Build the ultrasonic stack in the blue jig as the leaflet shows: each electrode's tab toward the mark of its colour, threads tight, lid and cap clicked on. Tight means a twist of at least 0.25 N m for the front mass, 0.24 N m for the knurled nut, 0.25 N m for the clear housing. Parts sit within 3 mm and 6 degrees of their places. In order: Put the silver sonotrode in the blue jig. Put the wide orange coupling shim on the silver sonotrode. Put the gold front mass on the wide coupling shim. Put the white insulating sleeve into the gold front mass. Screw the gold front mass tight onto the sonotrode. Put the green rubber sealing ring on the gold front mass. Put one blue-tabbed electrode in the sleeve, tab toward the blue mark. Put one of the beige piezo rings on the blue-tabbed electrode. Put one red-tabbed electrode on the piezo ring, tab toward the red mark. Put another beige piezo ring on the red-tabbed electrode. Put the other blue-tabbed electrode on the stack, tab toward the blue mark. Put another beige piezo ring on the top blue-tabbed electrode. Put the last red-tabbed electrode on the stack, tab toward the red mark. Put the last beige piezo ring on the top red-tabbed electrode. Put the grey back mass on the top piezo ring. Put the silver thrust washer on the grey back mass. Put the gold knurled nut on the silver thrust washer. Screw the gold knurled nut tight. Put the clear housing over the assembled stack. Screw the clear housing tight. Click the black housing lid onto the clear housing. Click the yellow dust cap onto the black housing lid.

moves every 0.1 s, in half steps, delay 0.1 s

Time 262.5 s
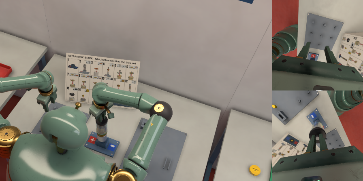C552 R483849470501600501433501426013e545778435 L415859492501600500535500594050e347805470

R502506498
R502500498
hold
hold
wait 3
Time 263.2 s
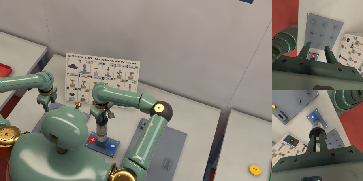C552 R483849470501600501433501426013e545778435 L415859492501600500535500594050e346805470

R500500500500500500515
R500500500500500500513
hold
hold
R500492498
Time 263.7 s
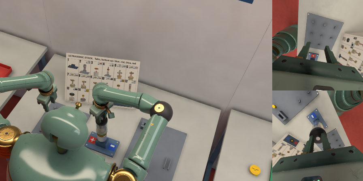C552 R483849470500600501433501426026e545778435 L415859492501600500535500594050e347805470

R500480498
R500462498
R504442501
R516444503500500498513
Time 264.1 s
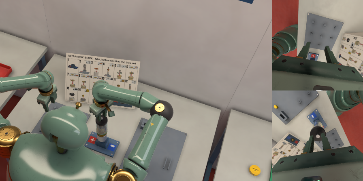C552 R483843470501600501433501426026e545776435 L415859492501600500535500594050e346805470

R531466507
R549504510
R568538516
R580564519
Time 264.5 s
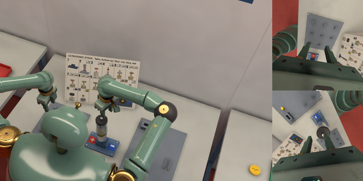C552 R491839472501600501433502426039e548773431 L415859492501600500535500594050e346805470

R583574522
R585578522500500500500
R587578523
R588578521
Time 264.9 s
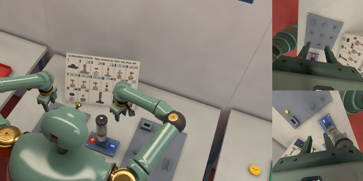C552 R509855477501600500433501426039e559784428 L415859492501600500535500594050e346805470

R588576521
R587576523
R587576523
R587578523
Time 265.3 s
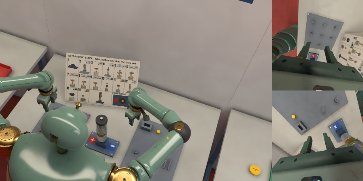C552 R527871481501600500433501426039e566797424 L415859492501600500535500594050e346805470

R587578523
R585576524
R587576525
R583572524
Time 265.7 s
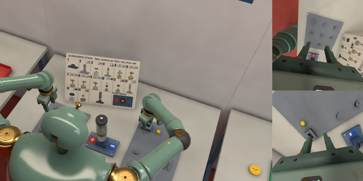C552 R545887486501600500433500426039e567808421 L415859492501600500535500594050e346805470

R575566520
R560552517
R540534513
R521518508
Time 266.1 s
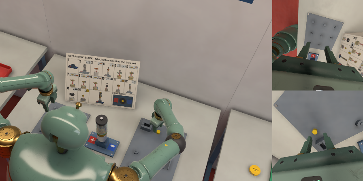C552 R560900490501600499433500426039e564818422 L415859492501600500535500594050e346805470

hold
hold
hold
hold
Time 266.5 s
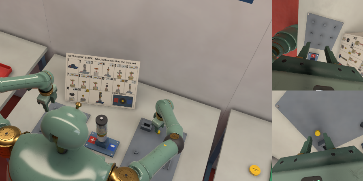C552 R562902490501600500433501426039e563820423 L415859492501600500535500594050e346805470

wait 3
R500508500
R500522500
R500536500
R500542500e479520512
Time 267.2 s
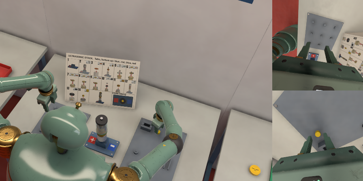C552 R562905490501600500433501426039e562821423 L415859492501600500535500594050e346805470

R500534500
R500524500
hold
R500502500
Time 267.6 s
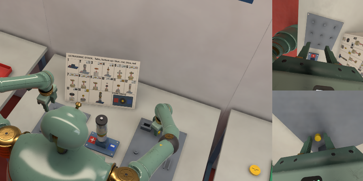C552 R562912491501600500433501426039e558825425 L415859492501600500535500594050e347805470

hold
hold
R500500498500500500474
hold
hold
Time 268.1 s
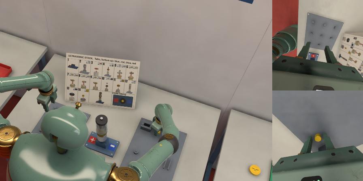C552 R562912491501600500433501426023e558826425 L415859492501600500535500594050e347805470

R500498500
hold
R500498500500500500492
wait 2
R498488498
R498472498
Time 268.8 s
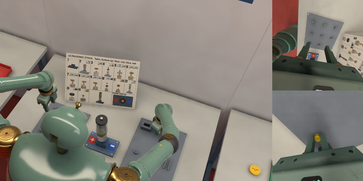C552 R562912491501600500433501426020e558826425 L415859492501600500535500594050e347805470

R496448499
R490426498
R479408493
R466398489
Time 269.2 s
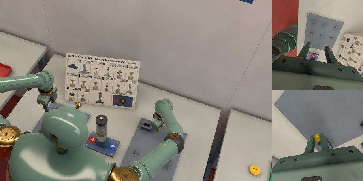C552 R560900490501600501433501426020e563820423 L415859492501600500535500594050e347805470

R452398486e525434489
R438406483
R425418480
R415426476
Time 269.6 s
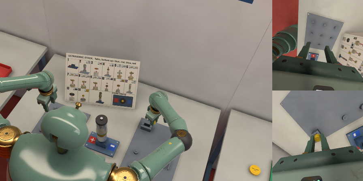C552 R549880488502600501433502426020e569807420 L415859492501600500535500594050e347805470

R409434475
R407438474
R405440474
R403440473
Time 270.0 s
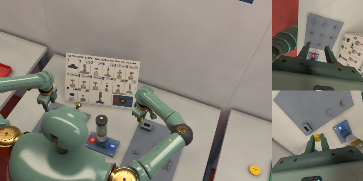C552 R531866483502600501433502426020e568798421 L415859492501600500535500594050e347805470

R403442473
R403442473
R403442473
R403440473
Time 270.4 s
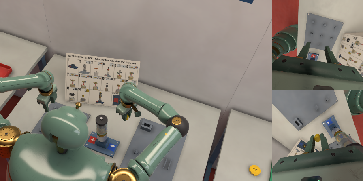C552 R511854477501600501432502426020e562788426 L415859492501600500535500594050e347805470

R405440474
R409442475
R419450477
R430462481
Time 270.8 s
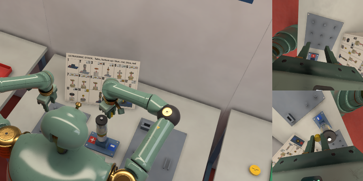C552 R492842472501600501432502426020e552778431 L415859492501600500535500594050e347805470

R452488488
R471512492
R487526495
R497524497
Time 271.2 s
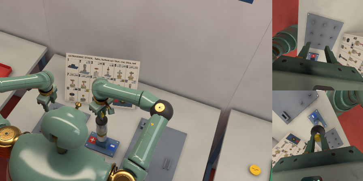C552 R483841470501600501432501426020e545774434 L415859492501600500535500594050e347805470

R500516500
hold
hold
R500498498
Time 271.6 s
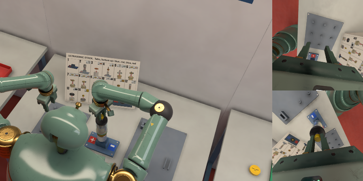C552 R483844470501600501433501426020e544776435 L415859492501600500535500594050e347805470

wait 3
R500500500
R502502500
R502508498
R500510498
R500512500
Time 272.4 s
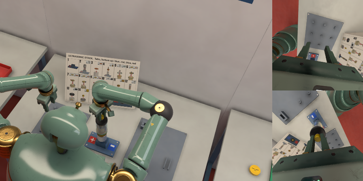C552 R483845470501600501433501426020e545777435 L415859492501600500535500594050e346805470

R500514500
R500514498
R500512498
R500508500
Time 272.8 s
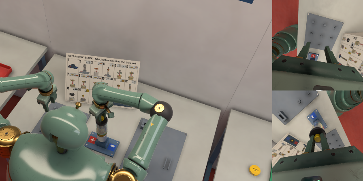C552 R483848470501600501433501426020e545778435 L415859492501600500535500594050e346805470

R500508500
hold
hold
R500502498
R500498498
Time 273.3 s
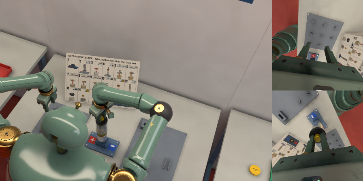C552 R483848470501600501432501426020e545779436 L415859492501600500535500594050e347805470

hold
hold
hold
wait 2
R500498498502500500514
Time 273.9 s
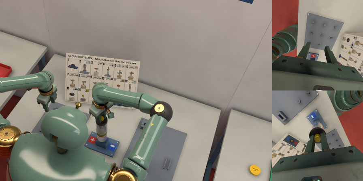C552 R483848470501600501432501426020e545779436 L415859492501600500535500594050e346805470

R500498498502500500513
hold
hold
R500494500
R500482500
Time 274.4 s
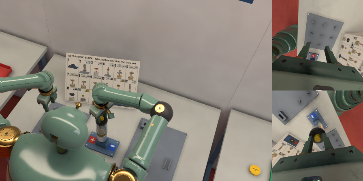C552 R483848470501600502432502426033e545779435 L415859492501600500535500594050e347805470

R500462498
R503440497
R514432491
R532440484
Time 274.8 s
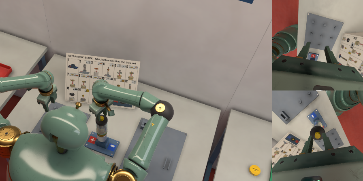C552 R483841470500600502432502426033e545774434 L415859492501600500535500594050e346805470

R554460475
R579486464
R595504457
R600512454
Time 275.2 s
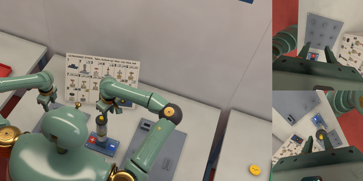C552 R494832465500600502432502426033e555770425 L415859492501600500535500594050e346805470

R595514457
R584514461
R566510469
R545508479
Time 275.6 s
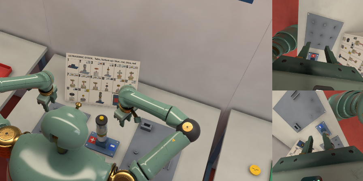C552 R513835456500600502432502426033e570774411 L415859492501600500535500594050e346805470

R525504489
hold
hold
hold
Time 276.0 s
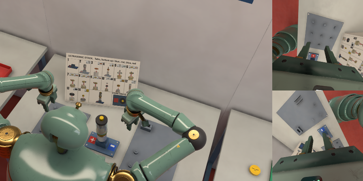C552 R520836454500600502432501426033e574776406 L415859492501600500535500594050e346805470

R500500498
hold
hold
hold
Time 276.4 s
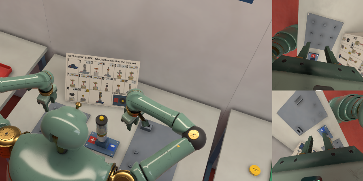C552 R520836454501600501432501426033e574776406 L415859492501600500535500594050e346805470

hold
hold
hold
hold
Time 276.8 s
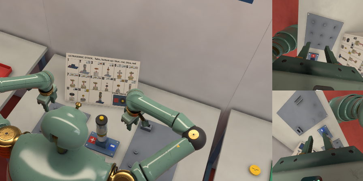C552 R520836454501600501432501426033e574776406 L415859492501600500535500594050e347805470

done
